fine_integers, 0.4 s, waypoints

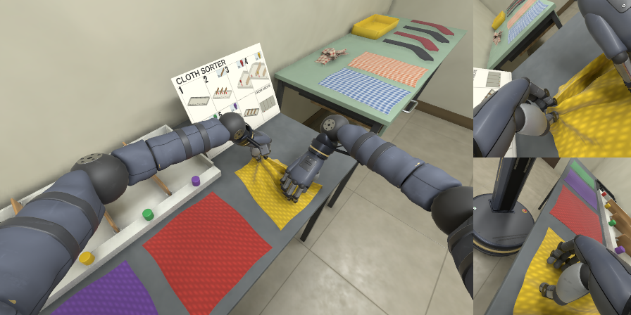R 515 -193 18, -2 1 -100, -65 76 2, 34, tips 15 22 124, 21 72 125, 4 72 125, -13 72 122, -27 74 109. L 639 -75 41, 1 -1 -100, -68 73 -2, 0, tips 16 -48 121, 23 -58 126, 5 -55 125, -13 -51 122, -28 -53 109. Base. Head 0 47. Camera 130 0 596, 68 0 -73, 0 -100 0
51473,-19313,1829,10931,-29317,-310,3440,1494,2234,12438,2133,7186,12536,414,7163,12510,-1278,7176,12165,-2734,7389,10891,63854,-7543,4085,-11421,29213,-266,0,1555,-4765,12123,2290,-5802,12564,486,-5518,12460,-1296,-5064,12166,-2809,-5268,10912,0,0,0,16,8201

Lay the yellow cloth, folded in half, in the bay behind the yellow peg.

51475,-19309,1805,10931,-29317,-308,4160,1499,1869,12438,2131,7532,12534,416,7538,12508,-1277,7587,12162,-2730,7784,10890,63871,-7560,4619,-11428,29219,-273,0,2070,-8026,9998,1912,-3262,11329,509,-4402,11910,-1296,-5096,12167,-2795,-5303,10912,4,0,4,19,8200
